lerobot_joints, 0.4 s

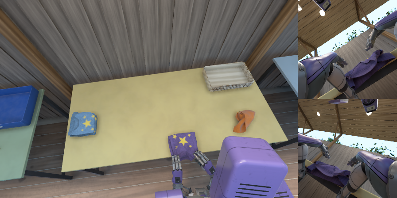R joints 20 42 -66 95 -134 -63 151, 319 -57 788, 80 52 -31, 26 17 95, 94, tips 15 -9 124, 21 98 127, 5 103 125, -12 103 121. L joints 21 31 -76 92 -113 -86 124, 316 74 781, 95 -5 -30, -30 1 -95, 96, tips 15 8 124, 21 -102 125, 4 -102 125, -13 -103 122. Torso joints 428. Base. Camera 169 216 1943, 49 -1 -87, -11 -99 -6
{"right_j1.pos": 19.9, "right_j2.pos": 42.1, "right_j3.pos": -66.3, "right_j4.pos": 94.9, "right_j5.pos": -133.7, "right_j6.pos": -63.0, "right_j7.pos": 151.2, "right_grip.pos": 98, "right_thumb_x.pos": 15.2, "right_thumb_y.pos": -8.6, "right_thumb_z.pos": 124.0, "right_index_x.pos": 20.7, "right_index_y.pos": 98.1, "right_index_z.pos": 126.5, "right_middle_x.pos": 4.5, "right_middle_y.pos": 102.6, "right_middle_z.pos": 125.1, "right_ring_x.pos": -12.3, "right_ring_y.pos": 103.0, "right_ring_z.pos": 121.3, "left_j1.pos": 20.6, "left_j2.pos": 31.2, "left_j3.pos": -75.7, "left_j4.pos": 91.7, "left_j5.pos": -112.8, "left_j6.pos": -86.2, "left_j7.pos": 123.8, "left_grip.pos": 100, "left_thumb_x.pos": 14.7, "left_thumb_y.pos": 8.4, "left_thumb_z.pos": 124.2, "left_index_x.pos": 21.1, "left_index_y.pos": -102.3, "left_index_z.pos": 125.4, "left_middle_x.pos": 3.9, "left_middle_y.pos": -102.1, "left_middle_z.pos": 125.2, "left_ring_x.pos": -12.8, "left_ring_y.pos": -102.8, "left_ring_z.pos": 121.7, "t1.pos": 427.8, "forward.pos": 0.0, "left.pos": 0.0, "turn_left.pos": 0.0}

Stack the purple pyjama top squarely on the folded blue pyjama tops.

{"right_j1.pos": 21.6, "right_j2.pos": 40.7, "right_j3.pos": -66.1, "right_j4.pos": 94.3, "right_j5.pos": -133.1, "right_j6.pos": -61.3, "right_j7.pos": 151.3, "right_grip.pos": 98, "right_thumb_x.pos": 14.6, "right_thumb_y.pos": -8.8, "right_thumb_z.pos": 124.3, "right_index_x.pos": 20.9, "right_index_y.pos": 102.4, "right_index_z.pos": 125.0, "right_middle_x.pos": 4.5, "right_middle_y.pos": 102.6, "right_middle_z.pos": 125.1, "right_ring_x.pos": -12.3, "right_ring_y.pos": 103.1, "right_ring_z.pos": 121.3, "left_j1.pos": 22.0, "left_j2.pos": 31.0, "left_j3.pos": -74.8, "left_j4.pos": 91.7, "left_j5.pos": -111.2, "left_j6.pos": -84.3, "left_j7.pos": 123.8, "left_grip.pos": 99, "left_thumb_x.pos": 14.8, "left_thumb_y.pos": 8.2, "left_thumb_z.pos": 124.2, "left_index_x.pos": 21.0, "left_index_y.pos": -102.3, "left_index_z.pos": 125.4, "left_middle_x.pos": 4.0, "left_middle_y.pos": -102.5, "left_middle_z.pos": 125.2, "left_ring_x.pos": -12.8, "left_ring_y.pos": -103.1, "left_ring_z.pos": 121.7, "t1.pos": 427.9, "forward.pos": 0.0, "left.pos": 0.0, "turn_left.pos": 0.0}
